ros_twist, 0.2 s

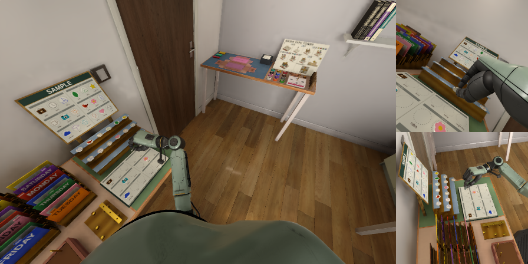R 657 -11 100, 48 50 -72, 57 45 69, 0, tips 20 46 148, 22 69 150, 8 53 89, -14 48 80. Base. Camera 95 -45 722, 55 -38 -75, -57 -82 0

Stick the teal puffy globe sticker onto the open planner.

twist: {linear: {x: -0.190, y: 0.090, z: -0.048}, angular: {x: -0.29, y: 0.28, z: -0.11}}
gripper: {position: 0.000}
thumb: {thumb_x: 0.000, thumb_y: -0.005, thumb_z: -0.001}
index: {index_x: 0.000, index_y: 0.000, index_z: 0.000}
middle: {middle_x: 0.000, middle_y: 0.000, middle_z: 0.000}
ring: {ring_x: 0.000, ring_y: 0.000, ring_z: 0.000}
cmd_vel: {linear: {x: 0.000, y: 0.000}, angular: {z: 0.00}}
